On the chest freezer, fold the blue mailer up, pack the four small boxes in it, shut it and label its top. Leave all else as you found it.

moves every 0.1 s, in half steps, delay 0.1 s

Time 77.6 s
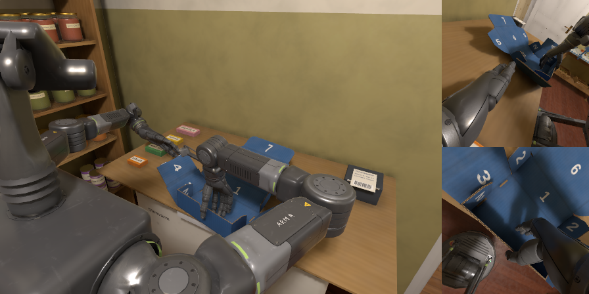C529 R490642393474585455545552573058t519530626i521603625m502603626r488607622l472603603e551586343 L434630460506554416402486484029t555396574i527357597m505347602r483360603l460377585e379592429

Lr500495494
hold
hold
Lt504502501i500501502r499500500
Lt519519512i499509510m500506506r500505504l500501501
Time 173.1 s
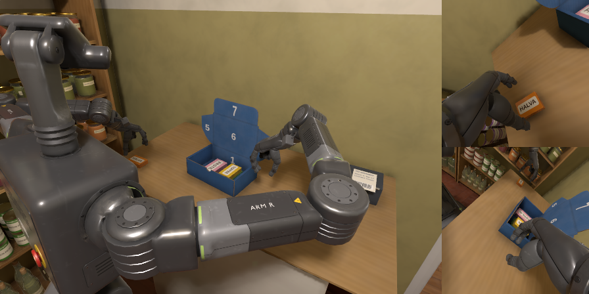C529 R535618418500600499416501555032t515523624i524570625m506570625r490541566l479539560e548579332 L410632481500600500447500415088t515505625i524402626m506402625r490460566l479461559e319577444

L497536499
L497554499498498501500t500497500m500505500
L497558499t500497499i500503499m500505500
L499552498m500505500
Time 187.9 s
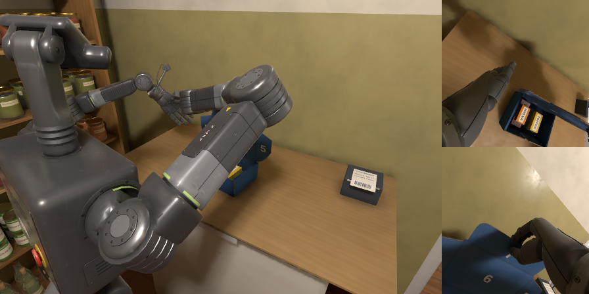C529 R507584470543574552547433557000t516540623i525553625m507552626r490540560l479540555e519541368 L467602495578544455491437423029t556396575i526359600m504346602r482355598l460377585e356587470

R490526487531500474500e507552531
R490534487527500476500e511566533
R493542488527500479500t503527487i496483492m498480488r500501498l500501498e510574534
R494550487523500481500e510580531
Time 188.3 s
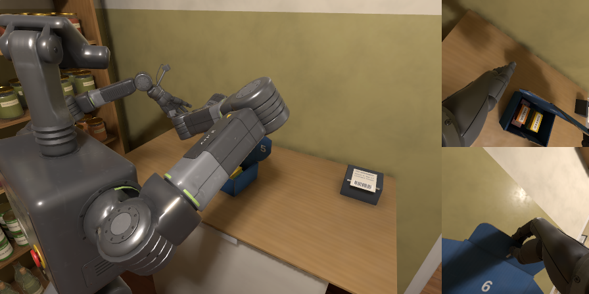C529 R505586467554552566533415541000t515542623i523555625m506554626r490541558l478540553e520549373 L467602495578544455491437423029t556396575i526359600m504346602r482355598l460377585e356587470

R495554489522502482500e507582531
R497554492518502484500t503525487m498479487r500502499e506580525
R501550497517502485500e502578522
R503548498515500486500e503580517
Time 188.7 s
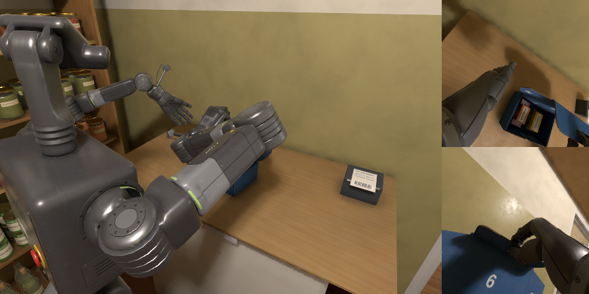C529 R503593465559534573522406526000t515541623i522553625m506553626r490542556l478541551e522563378 L467602495578544455491437423029t556396575i526359600m504346602r482355598l460377585e356587470

R506550501513500487500t504529485i498487494m498481489e505578511 Le500496500
R507542503509502492500e503562505
R507530503501502497500t504531485i499488495m498481490
R506524501
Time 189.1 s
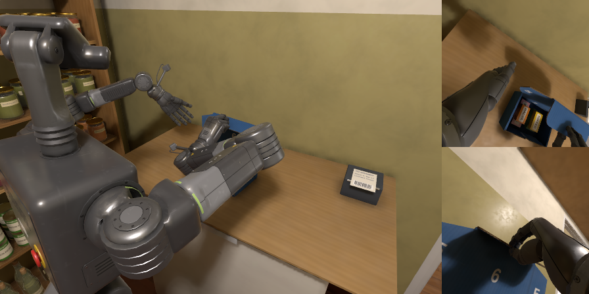C529 R503599465561519577512402514000t515539624i521552624m506554625r490543556l478541551e522576380 L467601495578544455491437423029t556396575i526359600m504346602r482355598l460377585e356587470

hold
hold
R505518504t502523490i497491496m498484492
R505516504t500508498i499497499m499494498e507516496
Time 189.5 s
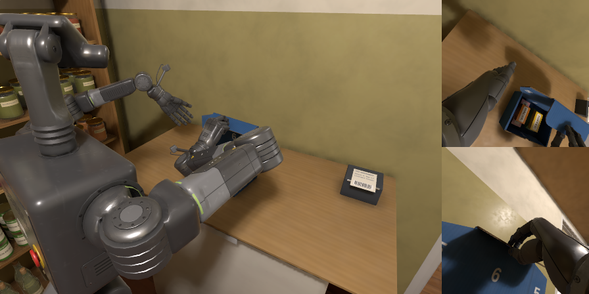C529 R503599465562517577512401513000t515539624i524553625m507555626r490543556l478541551e522577380 L467602495578544455491437423029t556396575i526359600m504346602r482355598l460377585e356587470

R505514504t500499500i500501500m500501500e508522495
R506510501t500499500m500501500e513522490
R506504501t500499499i500501499m500501499e509516492
R502498499t500498499i500501499m500501499e507516493
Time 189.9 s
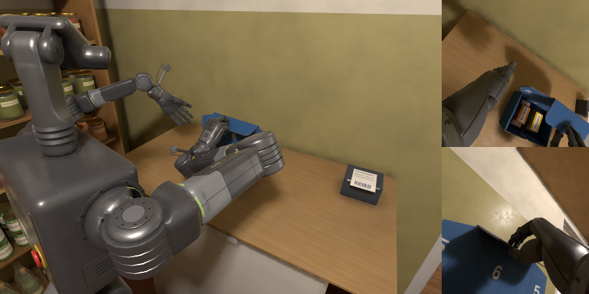C529 R503600465562519577512402514004t515537625i524556626m507557626r490543556l478541551e524580379 L467602495578544455491437423029t556396575i526359600m504346602r482355598l460377585e356587470

R495494492t500494499i500504499m500505499r500499501l500499501e509520492
R488488481t500489500i500511500m500511499r500499502l501498503e511522488
R480482472t500485501i500516500m499517499r500498506l501498505e511524488
R478476464t500487501i500519499m499519498r500499504e512526485
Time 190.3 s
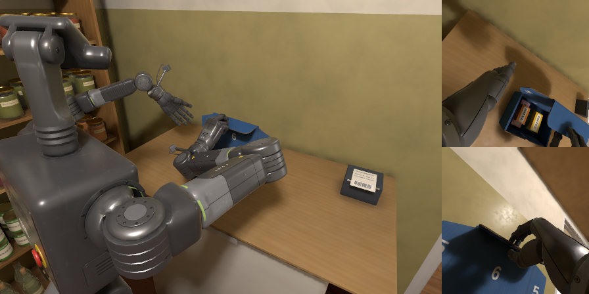C529 R502599464561520576513402516016t515532624i525562625m507563625r490543557l478540552e526583377 L467602495578544455491437423029t556396575i526359600m504346602r482355598l460377585e356587470

R482478457498500508500i498515498m499511499r500498506e516530480
R498480452498500520500t500496500i497510499m500501501r500499505l500500502e523536469
R531490443496500543500i499499501m500496501e540548444
R564498436496500561500i501494502l500500502e553544422
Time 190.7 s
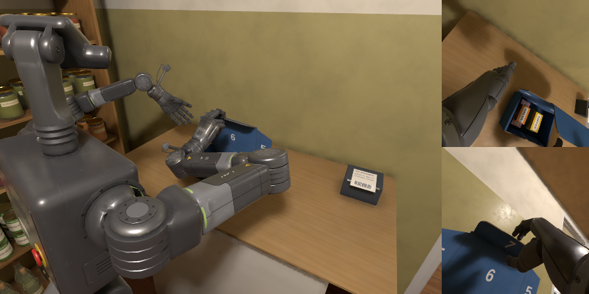C529 R499595457560525576519403517046t515519624i523582624m506580624r491540564l479539556e529589373 L467602495578544455491437423029t556396575i526359600m504346602r482355598l460377585e356587470

R584504434494498574500i501492501m500498500e558534405 L502498496
R588506433495498579500r500500501l500500502e556522394
R585506433493498580500e550516384
R587506432493498580500e545510373
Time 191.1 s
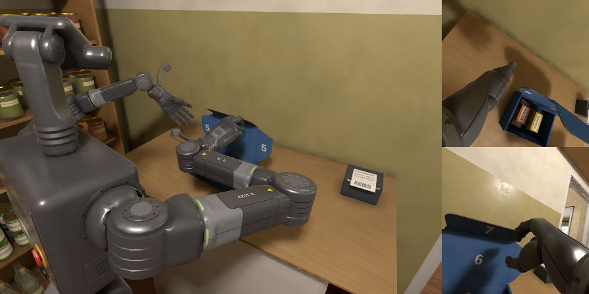C529 R512597444541552575560423521042t515519624i524576625m506576625r490540566l478539558e540596355 L467602495578544455491437423029t556396575i526359600m504346602r482355598l460377585e356587470

R587508432493498580500e537504366
R589512430493498580500e526496364
R589512430494498581500e515490361
R587512432493498582500e506484366
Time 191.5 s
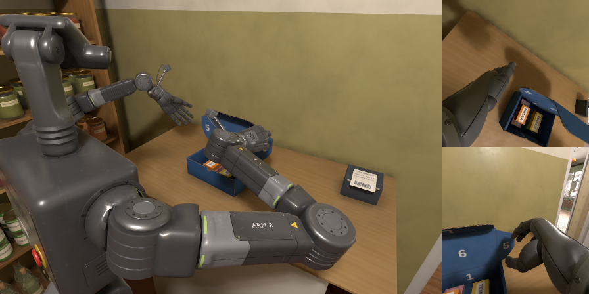C529 R528600432507568573591465524041t515519624i524575625m506575625r490540566l478539559e547597329 L467602495578544455491437423029t556396575i526359600m504346602r482355598l460377585e356587470

R578510444493498582500
R566508466494498581500
R542504511493498580500
R519502549494498577500
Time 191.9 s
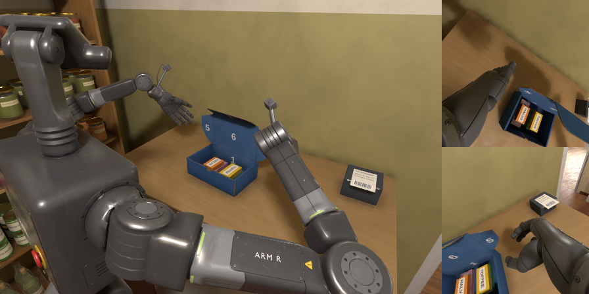C529 R542602421468564570595519525041t515519624i524575625m506575625r490540566l478539559e548594308 L467602495578544455491437423029t556396575i526359600m504346602r482355598l460377585e356587470

R500500568494498565500
R492500559495498548500
R492496533498498527500
R495498510
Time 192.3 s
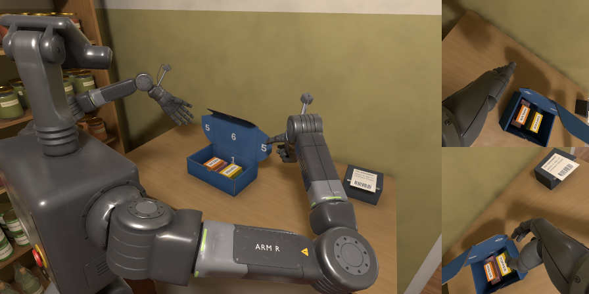C529 R544602430444548567578557525041t515519624i524575625m506575625r490540566l478539559e548596320 L467602495578544455491437423029t556396575i526359600m504346602r482355598l460377585e356587470

hold
hold
hold
hold
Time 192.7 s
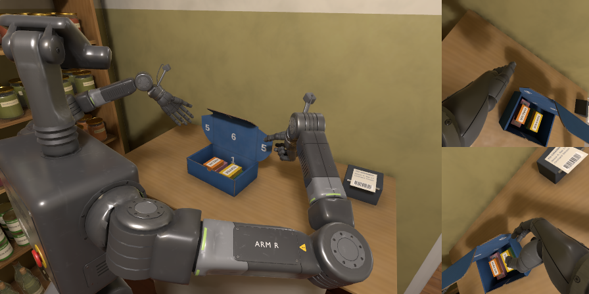C529 R543601433440543567573563525041t515519624i524575625m506575625r490540566l478539559e548597322 L467602495578544455491437423029t556396575i526359600m504346602r482355598l460377585e356587470

hold
R500500500
hold
hold
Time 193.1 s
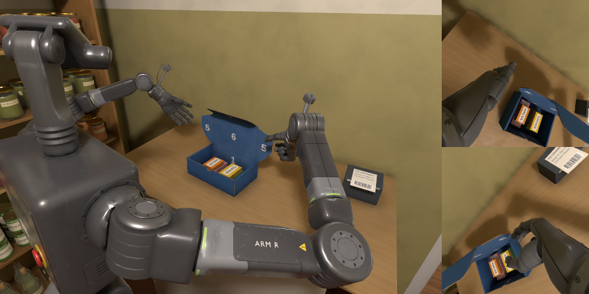C529 R543602433440544567573563525041t515519624i524575625m506575625r490540566l478539559e548597322 L467602495578544455491437423029t556396575i526359600m504346602r482355598l460377585e356587470

R499498498
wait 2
Rt504502500i500504500m500501500
Rt529516498i501520499m500513503r499499505l501500501
Rt549538485i502542492m500539501r498509534l500499513
Rt548557468i503556479m499559490r493551554l492521540
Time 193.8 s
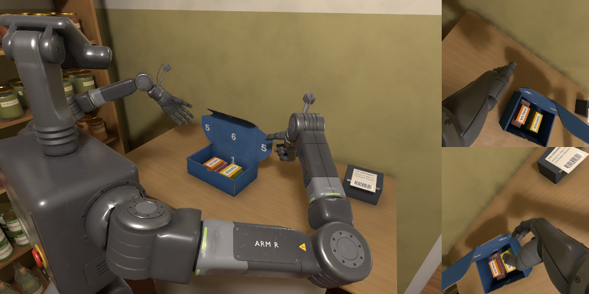C529 R543602434440544567573563525044t532526625i524587625m506583627r490539569l479539560e548597322 L467602495578544455491437423029t556396575i526359600m504346602r482355598l460377585e356587470

Rt521565456i502547474m498560476r493596531l481562538
Rt493553461i501526480m498539477r494590502l480580513
Rt483530478r498557478l485561489
Rt489510494i500504496m500507493l496525486
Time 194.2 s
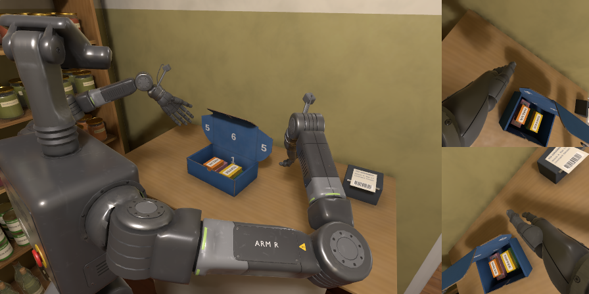C529 R543602434440544567573563525032t565598577i527641600m504649606r483632609l460606599e548597322 L467602495578544455491437423029t556396575i526359600m504346602r482355598l460377585e356587470

Rt494503500r500508492l501508492
R495500508508492497500l502505495 L511500495505510492500
R487504525524476492500 L530504491511526479500
R477508538534466490500t499501499 L545508486515536472500
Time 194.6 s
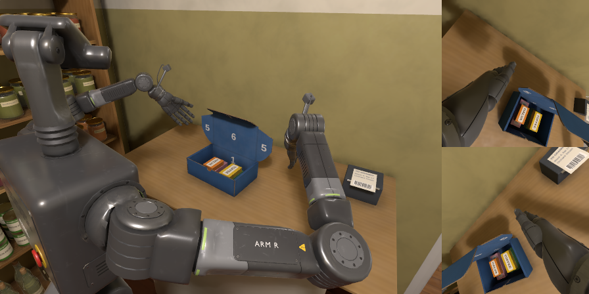C529 R542602435438542566573561530030t556603575i527644597m504653602r482645598l460622586e548597322 L468602495577542453486439422029t556396575i526359600m504346602r482355598l460377585e356587470

R471508540534464490500 L548508482516536469500
R462504531525474494500t501500499 L542504469513528475500
R451498519512486497500t501500500e496510512 L530500453
R448496507t499500500 L519496448
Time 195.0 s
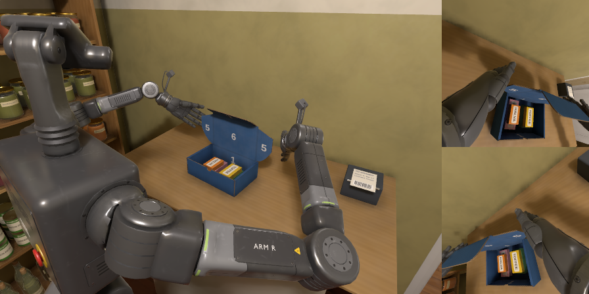C529 R536603442427534559567549556030t556604574i527644597m505653602r482645598l460623585e546604325 L477603490572534440459451423029t556396575i526359600m504346602r482355598l460377585e360593471

R453496501t499500500 L511496453
R467500492t501500500 L499498465
R474500485t499501500 L492500472
R477502479 L486502473i500498497
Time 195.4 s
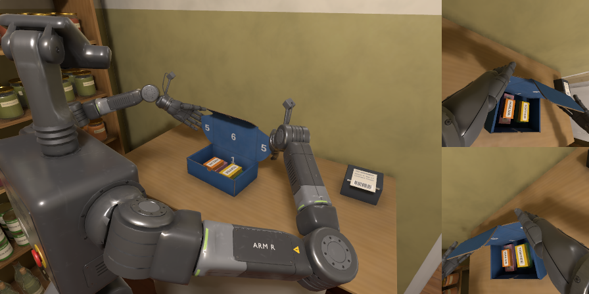C529 R527603442426534559567548556030t557604574i527644597m505653602r482645598l460623585e546605326 L479603482573534440458452423029t556396575i526359600m504346602r482355598l460377585e359593471

R475502475t501500500i500497503 L484504467
R472504475t498500500 L483504466i500497496r500502502
R469504477t499500500i500498501 L487504464i501497496r500503503
R466506479t497501500i500501498 L488506462i501497495r500502502
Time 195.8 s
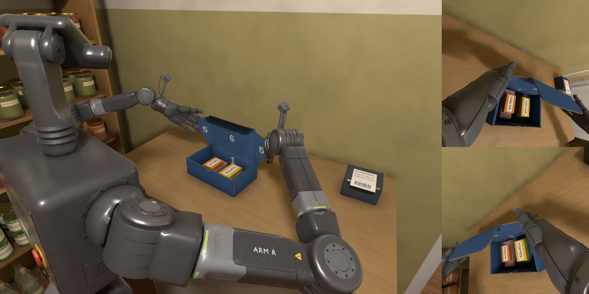C529 R524604438427534559567548556029t557604574i527641600m505653602r482646596l460623585e546605322 L476604477573534440459452423029t556396575i526359600m504346602r482355598l460377585e355593469

R464508480t493503501i500503496 L491508459i501497495r500500499
R460510485503498501500t498501500i500503496r500497504 L493510455501502497500i500497495
R458510489507498500500i500502498m500499501 L497510454501502494500i500497495
R455506493510498501500i500500501r501494507 L503506456502502492500i500498495
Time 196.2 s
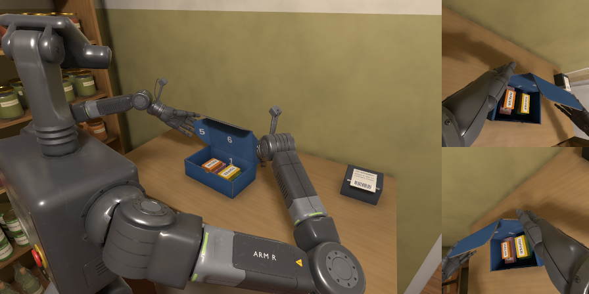C529 R517606434427534560568547556029t553605574i527644596m505654601r481649593l460623585e546606318 L473606470573534441459453422030t556396575i527357598m504346602r482354595l460377585e351593468

R457500496510498501500t501499500 L505500459501502490500i501497494e493498497
R462492500512498500500t502499500i500499501r502493507 L506492464503502489500i501497493m500499499
R466484502513498499500 L508484467503502486500i500500501r501502502
R468486501516498499500r502496505 L508488467505502485500i499502504m500499498r502504504
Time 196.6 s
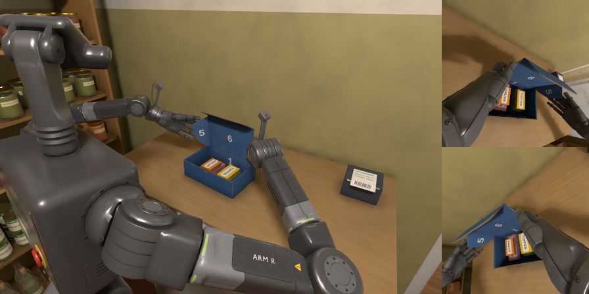C529 R510606434428531562569543559029t555604574i527644597m505653602r482644597l460623585e545609317 L474606463575530441456457421032t556396575i528354591m504345600r481353594l460377585e349592467

R467498497518498498500r502495505 L508500467505502485500i499504506m500501501r502504505
R472506496516498499500r501497503 L505506471504502488500i500502503m501501501
R482504497r500501499 L503504479502502492500i500502503m501503503r501500501
Ri502498503r499504496 Li500503504r501501502
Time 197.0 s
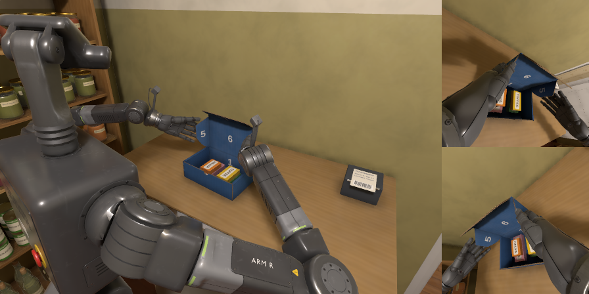C529 R505606434428526565569537562031t555604574i525646594m503655600r483640603l460623585e544612316 L475606458577526442453463420033t556396575i527354593m504344599r482356598l460377585e348594466

Rm501498503r499504496 Li500504505m501504504r501502503
Ri502497504m502498503 Li500504505r501502502
Ri502496505r500502498 Li500505506
Ri503496505r500501499 Lm502503504r501500500
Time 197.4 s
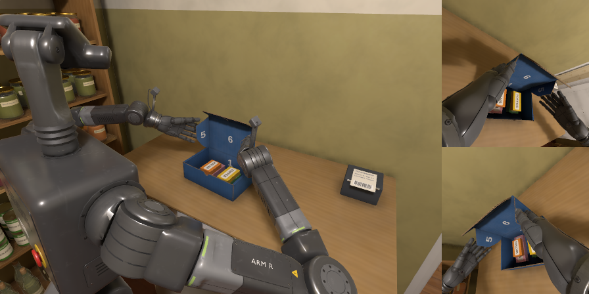C529 R505606434428525565569536562031t555604574i526646594m504655601r482644598l460623585e543613316 L475606458578526442453464420031t556396575i526355595m503346600r483357599l460377585e348594466

Lm502502503
Ri502495505 Li501505505m502504504r499499499
Ri502495505 Lm502503503
Lm503503503r499499498
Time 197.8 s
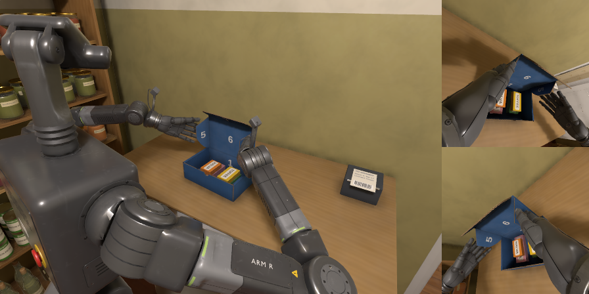C529 R505606434428525565569536562030t555604574i527644596m504654602r482645597l460623585e543613316 L475606458578525443453464420029t556396575i526357597m504347602r483356599l460377585e348594466

Lm503503503
L505496492i501504504r500499499
R496498500 L504496483
R494498501m501499501 L506496475m502503503
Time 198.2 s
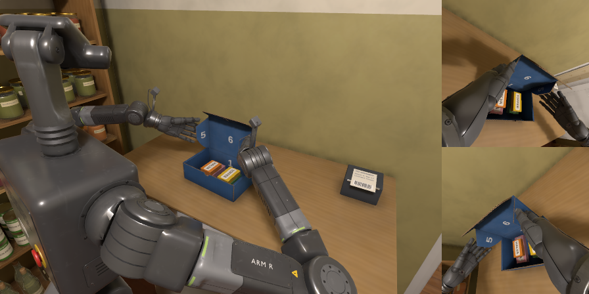C529 R505606434428525565569536562030t555604574i527644596m504654602r482645597l460623585e543613316 L475606458578525443453463420028t556396575i527358598m504348603r482355597l460377585e348594466

Ri502496504 L506496475i501504504
R497496499500496500500 L504494483500504500500m502502503
R512492493493496500500i501497504e510476494 L494488499499502506500
R530484484487496501500i500497503 L482482516496500512500m501500501
